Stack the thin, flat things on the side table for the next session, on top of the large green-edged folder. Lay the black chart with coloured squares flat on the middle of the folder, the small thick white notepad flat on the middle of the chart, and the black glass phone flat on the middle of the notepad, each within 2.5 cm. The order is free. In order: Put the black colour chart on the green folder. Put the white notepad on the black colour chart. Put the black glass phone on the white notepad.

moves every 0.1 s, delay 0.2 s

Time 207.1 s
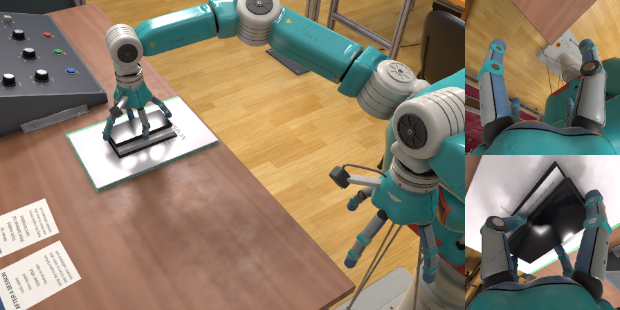C543 R447666454500600500447500585066t500460623i579500620m500539623r420500620e516608473 L560632344500600499447501585126t500573623i573500623m500427623r427500623e596591284

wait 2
R500498501
Rt500521494m500469490r503500502
Rt500509498i499500501m500486497r501500501
Rt500499500i501500500m500501500r501500500
R501497500t500498500i499500500m500502500r500500499
Rt500497500i500500499m500503500r501500500
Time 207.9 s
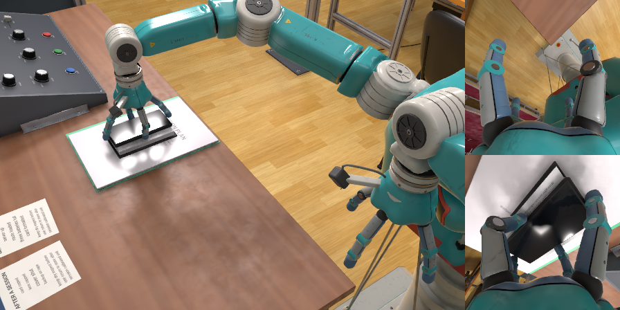C543 R447666454500600500447500585068t500459623i580500620m500540623r420500620e516608473 L559632344500600499447501585126t500573623i573500623m500427623r427500623e596591284

R501496500t500497500i499500500m500503500
R501495501t500491500i505500497m500510500r494500497
R501492501t500486500i509500495m500515500r489500494
R501488500i510500494
R502478500500500501500i509500494m500507500r491500494
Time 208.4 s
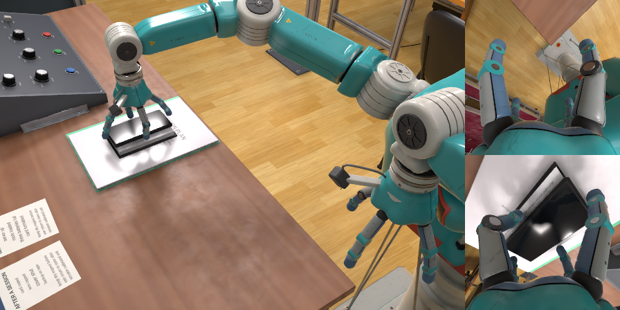C543 R447665454500600500447500585088t500449623i584500617m500551623r415500617e516608473 L559632344500600499447501585126t500573623i573500623m500427623r427500623e596591284

R504467500i508500494r494500495
R512460499i506500495r495500496
R521458497
R529462497
R535468496
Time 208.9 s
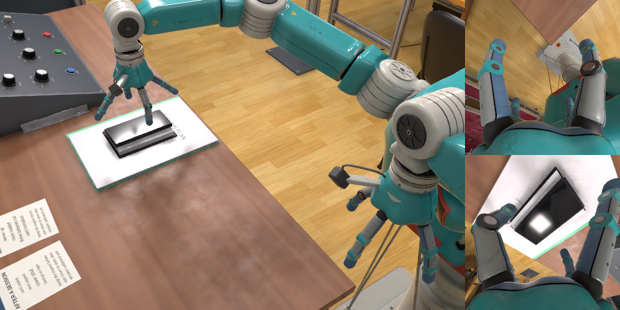C543 R452648453499600500447500585101t500443623i595500610m500558623r404500609e520603476 L559632344500600499447501585126t500573623i573500623m500427623r427500623e596591284

R535476496
R531483496
R522489498
R514493499500500499500
R507497499
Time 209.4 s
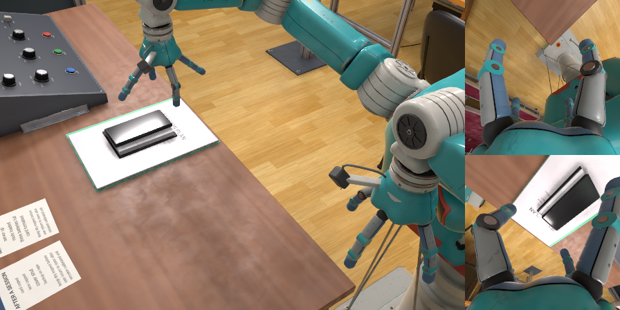C543 R468637451499600500447499585101t500443623i596500609m500558623r404500609e529601486 L559632344500600499447501585126t500573623i573500623m500427623r427500623e596591284

hold
hold
hold
R501498500
hold
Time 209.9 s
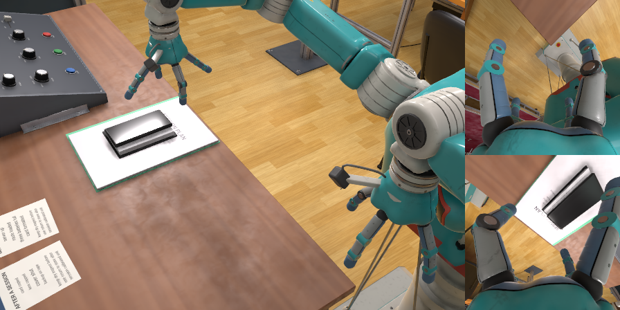C543 R469637451500600500447499585101t500443623i596500609m500558623r404500609e529601487 L559632344500600499447501585126t500573623i573500623m500427623r427500623e596591284

hold
hold
hold
hold
hold
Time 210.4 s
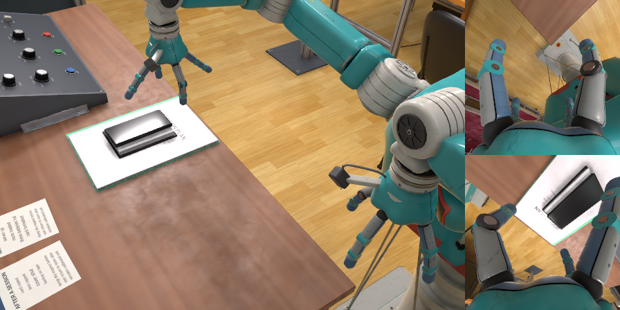C543 R470637451500600500447499585101t500443623i596500609m500558623r404500609e529601487 L559632344500600499447501585126t500573623i573500623m500427623r427500623e596591284

done
